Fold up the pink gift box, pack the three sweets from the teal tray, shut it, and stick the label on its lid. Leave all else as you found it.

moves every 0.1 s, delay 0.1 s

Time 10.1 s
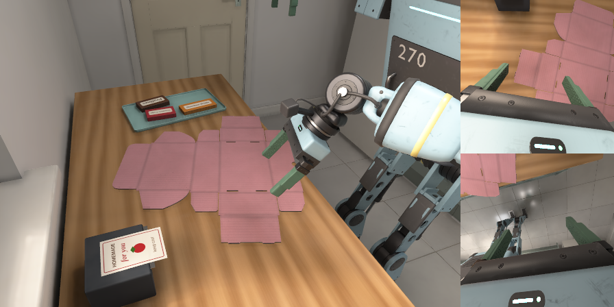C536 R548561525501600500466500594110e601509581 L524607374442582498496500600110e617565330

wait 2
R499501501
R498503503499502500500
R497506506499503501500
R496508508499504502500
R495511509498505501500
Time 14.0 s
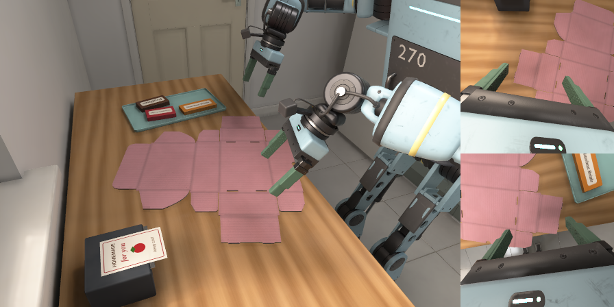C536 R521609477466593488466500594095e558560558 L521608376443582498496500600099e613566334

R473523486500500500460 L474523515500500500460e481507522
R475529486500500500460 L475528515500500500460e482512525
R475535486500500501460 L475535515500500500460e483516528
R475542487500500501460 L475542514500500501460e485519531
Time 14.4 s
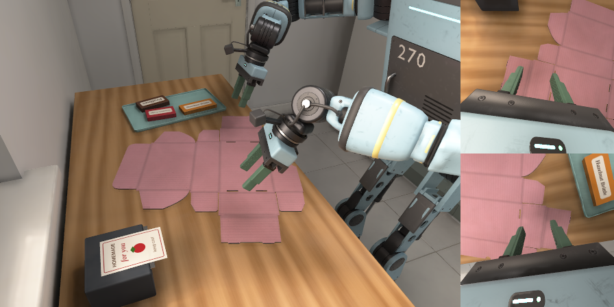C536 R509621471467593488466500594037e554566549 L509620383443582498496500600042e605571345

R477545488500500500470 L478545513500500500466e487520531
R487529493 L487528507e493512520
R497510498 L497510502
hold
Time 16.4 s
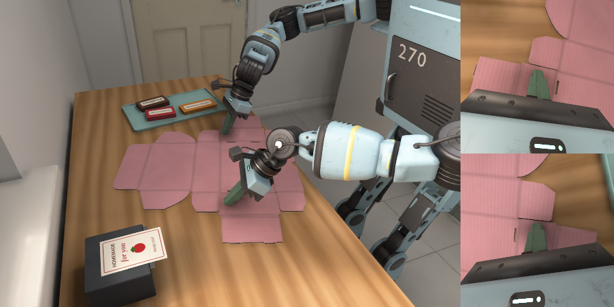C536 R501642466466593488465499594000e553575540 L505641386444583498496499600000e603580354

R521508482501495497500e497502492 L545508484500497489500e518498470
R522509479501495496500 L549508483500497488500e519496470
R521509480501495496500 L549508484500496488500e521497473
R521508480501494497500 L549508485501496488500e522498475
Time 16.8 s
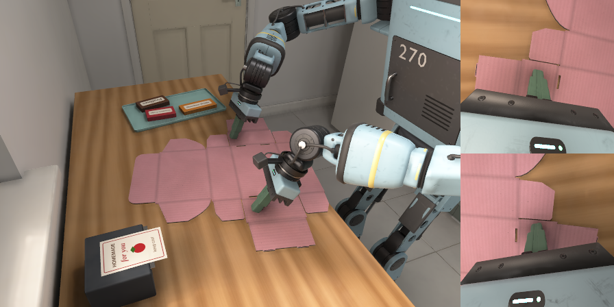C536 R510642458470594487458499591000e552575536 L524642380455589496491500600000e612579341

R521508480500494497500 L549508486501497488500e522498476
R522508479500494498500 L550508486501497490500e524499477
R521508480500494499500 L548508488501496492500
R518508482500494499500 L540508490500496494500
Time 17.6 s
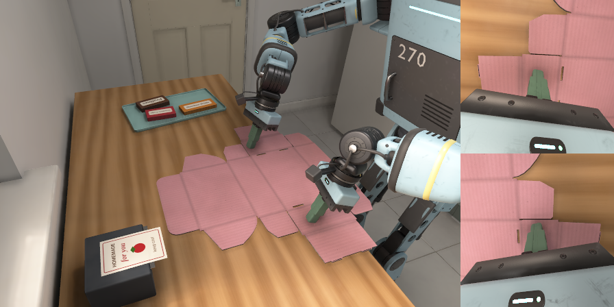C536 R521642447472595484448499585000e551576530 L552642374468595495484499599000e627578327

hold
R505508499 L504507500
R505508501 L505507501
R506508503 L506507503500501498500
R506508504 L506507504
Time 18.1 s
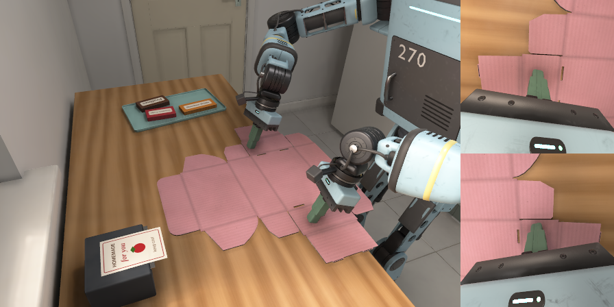C536 R521642447472595483447500585000e551577531 L552642374468595495484500599000e627578327

R505508504 L505507504
R503504504500501498526 L504506503500501498520
R499485508492504493500 L503501503
R494465513484508488540 L504495507500500499540
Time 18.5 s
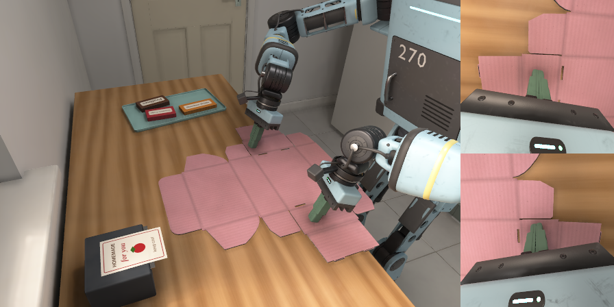C536 R522640449476595479450506586014e552576535 L553642374469595495485500599014e627578327

R490459513483512484500 L506493529500497504532
R491470511486514480524 L510495551498493509540e483512519
R490478509489515478500 L513500561498492510530e476519529
R489480508490515477512 L513499563498492510540e474522537
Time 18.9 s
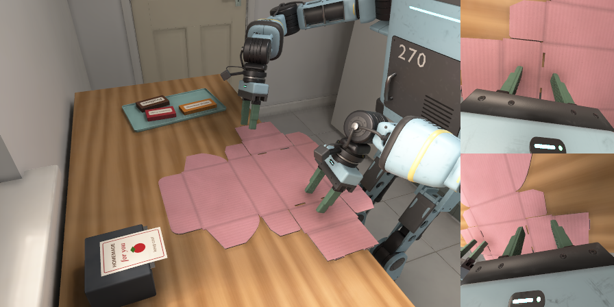C536 R518624454496592461475537589053e554572544 L557639393460591490477500597072e621582335

R488482508490516476500 L513500564498492510528e472525545
R489485507490515476511 L512499558498493509500e475523547
R490489506490515476500 L508501536499496505500e486515531
R489489504490515477513 L502500511500499502510
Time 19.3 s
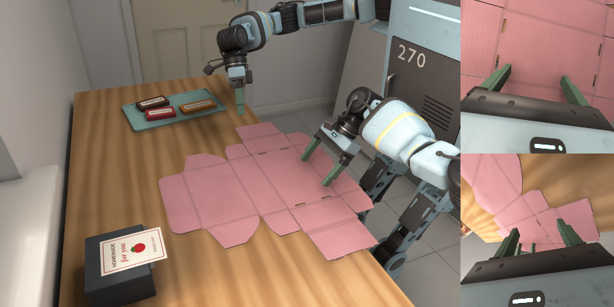C536 R512616457519580444517554583083e554572544 L561638417450585483467500594107e610591352

R488494503490515476500 L501506499500500500500
R488498502490514479507 L501510498
R485502501485510494500 L500510500
R483505500481507511506 L500508501
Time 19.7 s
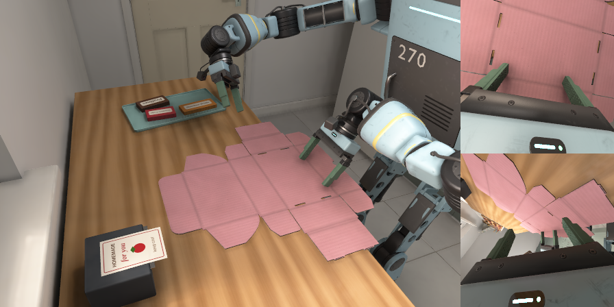C536 R506615457524565428542560568097e555576543 L561641416450585483467500594110e611593352

R482509500479506519500e516520517 L500507501
R481511498479505521506 L500507501
R481513497480504521500 L500506501
R484515494480504521500 L500505500
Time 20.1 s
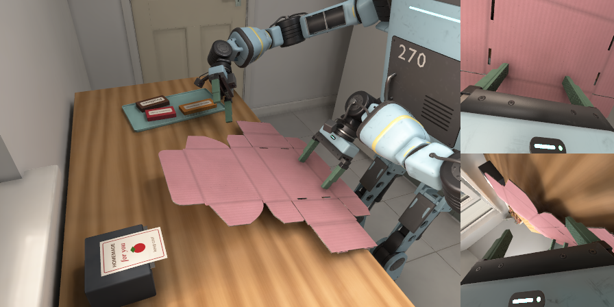C536 R498619457502542409524588541108e562587548 L561643417450585482467500595110e611593353

R490517487478504520500
R496516482479503518500
R499511487487502511500
hold
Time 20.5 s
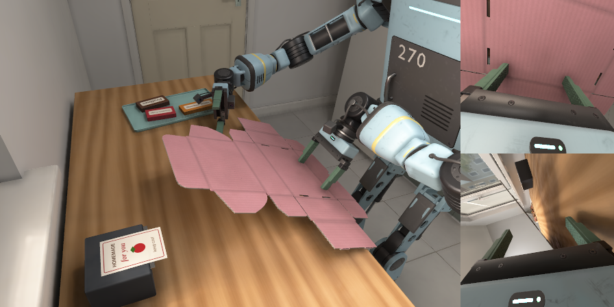C536 R495625451490514401502599513108e568602539 L561644417450585483467500595110e612594353

hold
hold
hold
hold
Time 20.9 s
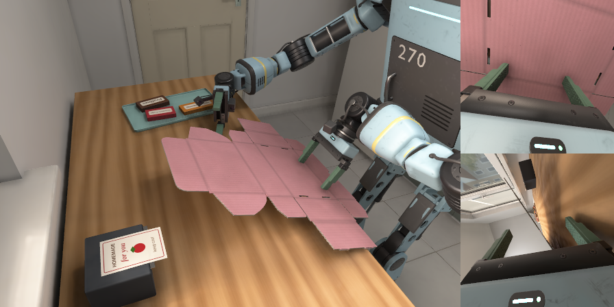C536 R495625451490514401502599514108e569602539 L561644417450585483467500595110e612594353

hold
R501501499
hold
hold
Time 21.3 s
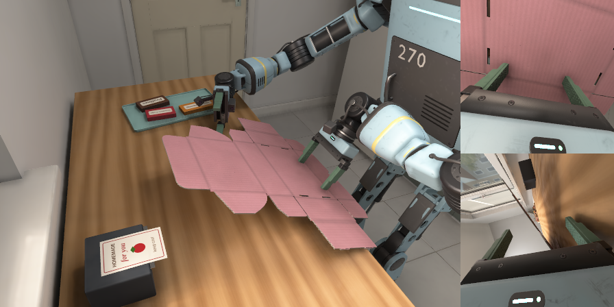C536 R496625451490514401502599514108e569602539 L561644417450585483467500595110e612594353

R500500500
hold
R498500487500500502500
R494499463500499506500
R494498449500498508481
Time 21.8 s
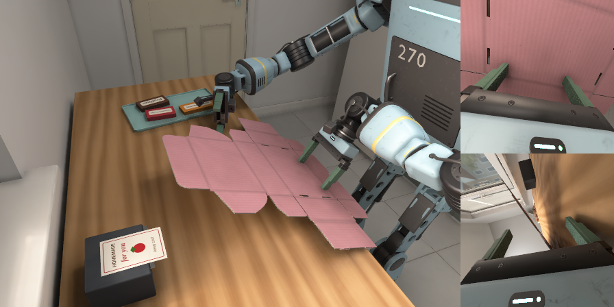C536 R495625444490513401497599513108e567603533 L562644417450585482467500595110e612594353

R497499450500496509500 L500502500
R499500464500495509460e488494465
R499500480500495509500e491492477
R499500493499497508460
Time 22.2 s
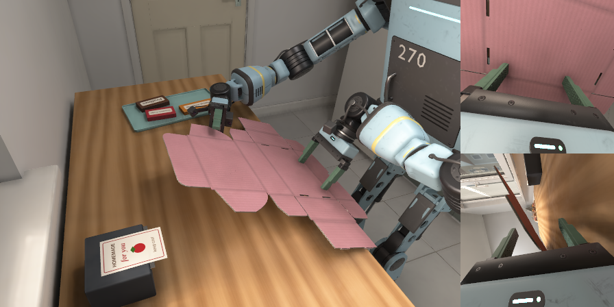C536 R494624428495512401484598512068e562601518 L561644417450585483467500595110e612593353

R500501498499499507469
R500500500498500506460
R500500500498500505468
R500501500499500504500 L500499500
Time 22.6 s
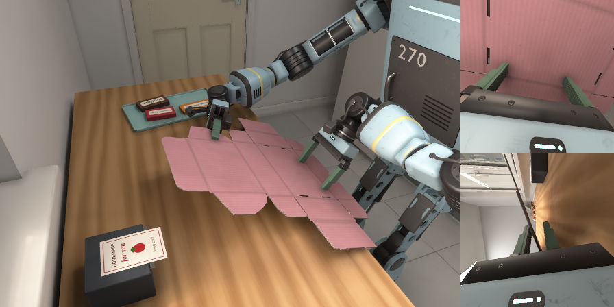C536 R494624427495509400474596510011e563601516 L562644417450585483467500595110e612594353

L500493500
R499500500500500501500 L492486501500500501500
L478483502e488488506
L469487500500499501500e487487507
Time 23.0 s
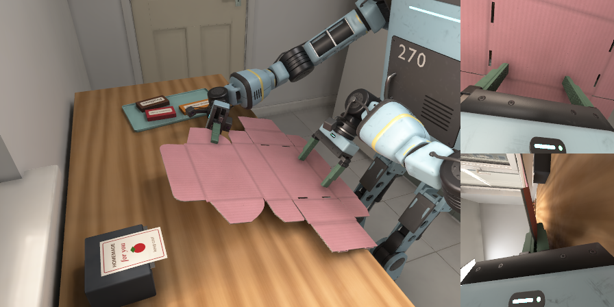C536 R494624426495508400471595509002e563602516 L559640417449584483467500595110e609591354

L465493494e491489503
L473500493
L488506496
R501500500500500501500 L498509499
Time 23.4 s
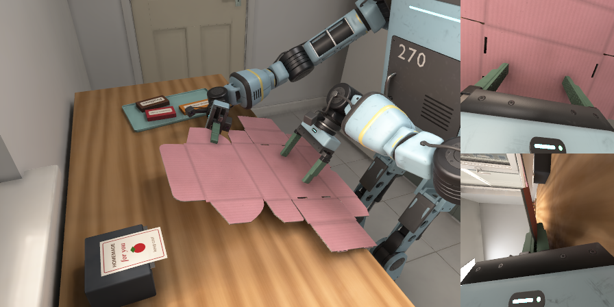C536 R493624427495508400471595509002e563601516 L546637415449584482467500594110e606588355

R502500500 L500511499
R503500501500500502500 L501513500500500500500
R505499501500500503500 L501515500
R511494502498500509500 L501515499
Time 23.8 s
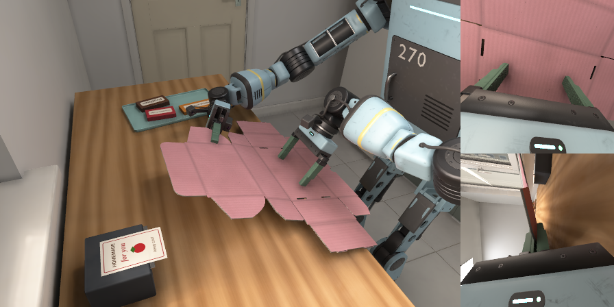C536 R494624427494507400467594509002e564603517 L546639415448583482467500594110e607589356

R520485504495499519500 L501514499
R526480505494496524510 L501513499
R528480506495494525506 L502510499501499500500
R524480507495492526500e507505512 L502507499500499501500
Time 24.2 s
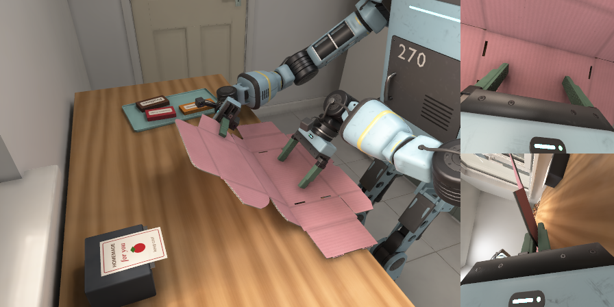C536 R502618430494498400440580502013e572610524 L546641415448583482468500595110e607590356

R524484507495489526500 L502507499500499502500
R525487508496486526500 L502507499500499502500
R525490509497486527500 L502507499500499502500
R525492509497486527500 L502507499500499502500
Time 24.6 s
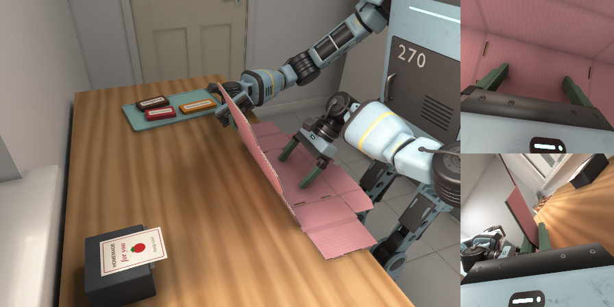C536 R514612434516493402412544482007e572610527 L546641415443580481468500595110e608591356

R526496509499487526500 L502507499499499503500
R526499509501489526500 L502507499499499503500
R526502509502493526500e505499519 L502507499500499502500
R525505509502497526500e510501524 L502507499500499502500
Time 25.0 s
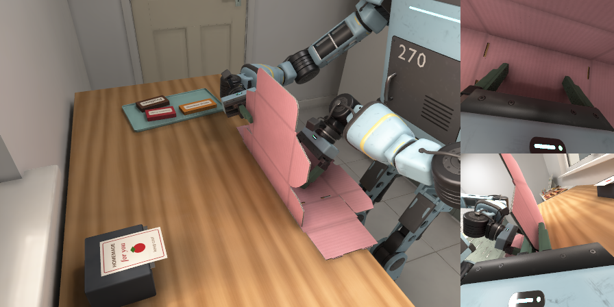C536 R524610437532501405406511468007e573609532 L546641415439577479468500595110e608592356

R524508509502499525500e515503525 L502507499500499502500
R523510509501500524495 L502507499500499502500
R522512508499501524500 L502507499500499501500
R521514508496501523500 L502507499500499500500
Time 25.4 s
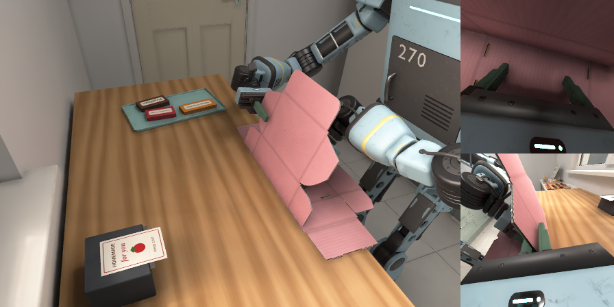C536 R535614441529514405409474468003e581611542 L546641415435573478468500595110e609592356

R520518507495500522500
R514516506497500516500
R506510503499500506500
hold
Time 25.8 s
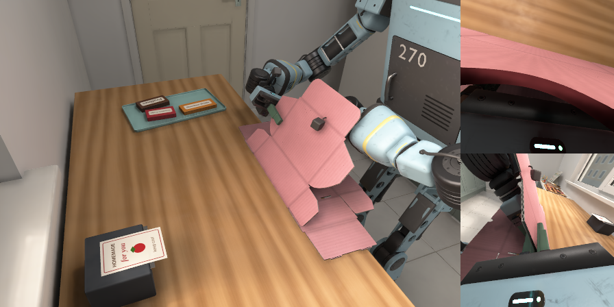C536 R543618444524514404421445472002e589615545 L546641415435572478468500595110e609592356

hold
L500507498
R496504500 L498507498 B498500500
R493503499 L495507497e499498500 B495500500
R490504498 L492507496e498498500 B492500500
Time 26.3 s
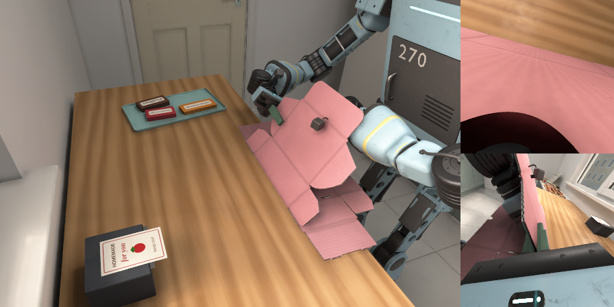C536 R543619444524514404421445472002e589615545 L546641415435573478468500595110e609592356

R488504498 L490507495e499499500 B490500500
R486504497 L488507495e499500501 B488501500
R484503497 L487507495e499499501 B487501500
R485504497 L487507494e498499501 B487500500
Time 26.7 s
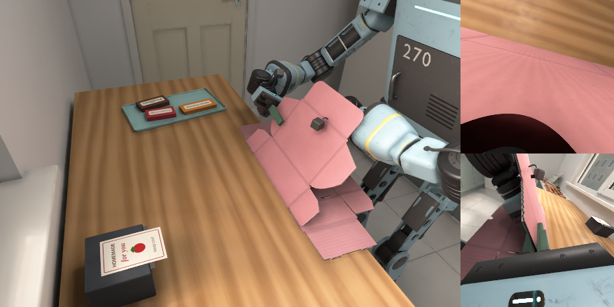C536 R543619444524514404421445472002e591615543 L546641415435573478468500595110e613590358

R486504497 L488507495 B488500500
R488504498 L490507496 B489500500
R490503499 L492507496 B492500500
R493503500 L495507497 B495500500
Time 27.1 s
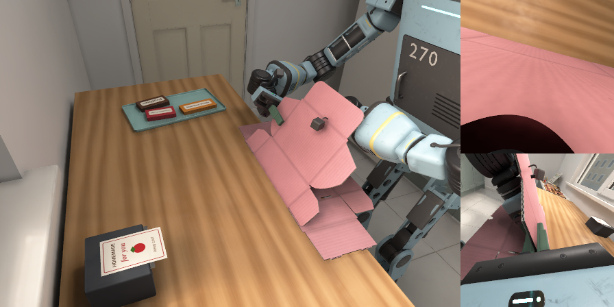C536 R543619444524514404422444472002e592614541 L546641415435572478468500595110e617590360

hold
R497503501
hold
hold
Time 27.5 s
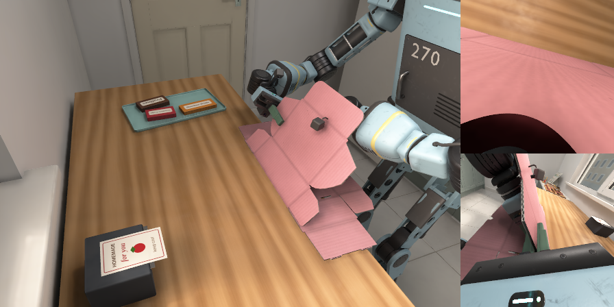C536 R543618444524514404421445472002e592614541 L546641415435573478468500595110e617589360

hold
R499500500500500500500 L499501500500500500500
hold
hold
hold
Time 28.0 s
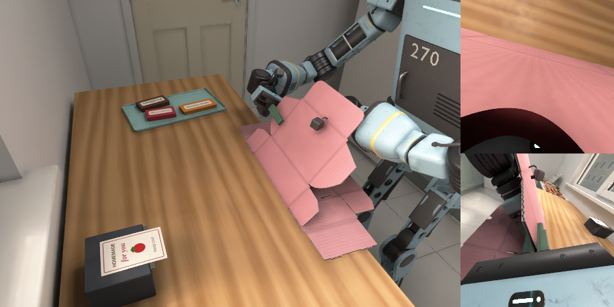C536 R543618444524514404422443473002e592614541 L546641415435573478468500595110e617589360

hold
hold
hold
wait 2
R487495497506500485500 L500504500
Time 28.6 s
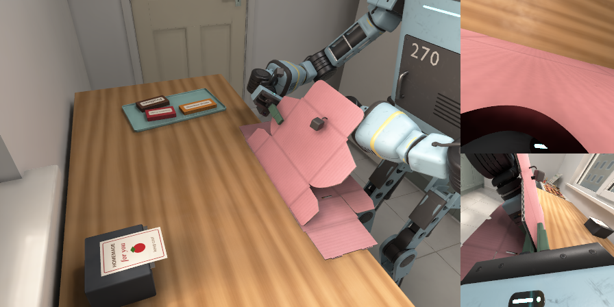C536 R543618444524513404422443472002e592614541 L546641415435573477468500595110e617589360

R475489493510500472510 L501507500501499499500
R469488491508499468507
R468490489503499467515
R466490488499500467500
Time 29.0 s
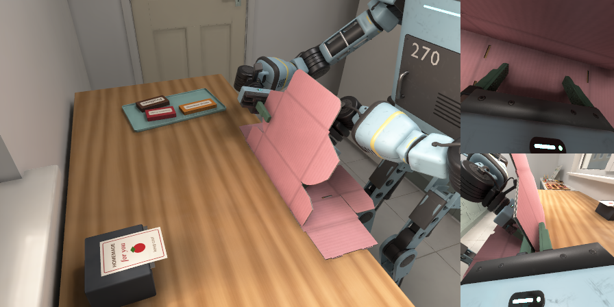C536 R531613440532510406407485467009e580607531 L546641415435572477467500594110e617590360

R468493488498501468521
R474496490498504474500
R481500493499507480510 L501506500501499499480
R483502495500508482500 L501499500
